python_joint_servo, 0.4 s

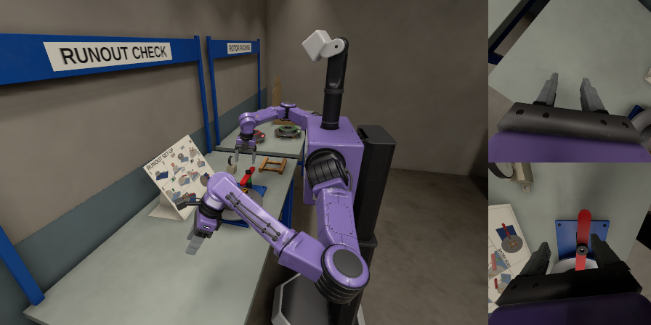R joints 97 62 88 125 55 109 114, 427 -205 1015, 9 -1 -100, -99 -6 -9, 78. L joints 153 106 38 131 28 106 17, 448 424 1036, 47 18 -87, 37 -93 1, 44. Torso joints 777. Base. Camera 160 901 1551, 22 -87 -43, -97 -22 -4
right.servo_j([1.686, 1.079, 1.544, 2.183, 0.957, 1.910, 1.996])
right.gripper.move(0.078)
left.servo_j([2.664, 1.853, 0.658, 2.285, 0.495, 1.844, 0.294])
left.gripper.move(0.044)
torso.move(0.777)
base.move(0.000, 0.000, 0.000)

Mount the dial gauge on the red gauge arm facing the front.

right.servo_j([1.738, 1.166, 1.499, 2.191, 0.920, 1.849, 1.659])
